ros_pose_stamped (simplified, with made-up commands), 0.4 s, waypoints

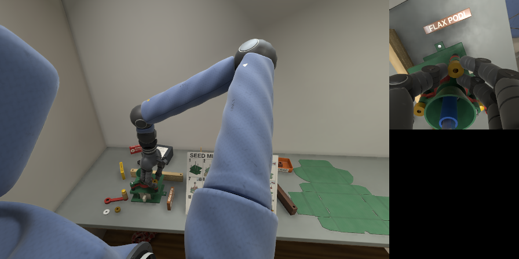R 596 73 136, 1 0 -100, -94 33 -1, 13, tips 0 -20 176, 15 18 178, -15 15 177. Base. Camera 10 -239 798, 84 16 -51, 19 -98 -1
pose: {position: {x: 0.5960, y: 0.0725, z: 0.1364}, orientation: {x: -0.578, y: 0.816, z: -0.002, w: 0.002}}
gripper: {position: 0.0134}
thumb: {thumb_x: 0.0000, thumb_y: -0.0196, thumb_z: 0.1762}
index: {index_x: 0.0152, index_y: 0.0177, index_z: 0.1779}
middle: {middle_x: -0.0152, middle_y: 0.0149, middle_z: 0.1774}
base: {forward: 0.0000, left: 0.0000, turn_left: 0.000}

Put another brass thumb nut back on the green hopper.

pose: {position: {x: 0.5957, y: 0.0727, z: 0.1359}, orientation: {x: -0.578, y: 0.816, z: -0.002, w: 0.002}}
gripper: {position: 0.0217}
thumb: {thumb_x: 0.0000, thumb_y: -0.0251, thumb_z: 0.1768}
index: {index_x: 0.0152, index_y: 0.0219, index_z: 0.1779}
middle: {middle_x: -0.0152, middle_y: 0.0198, middle_z: 0.1773}
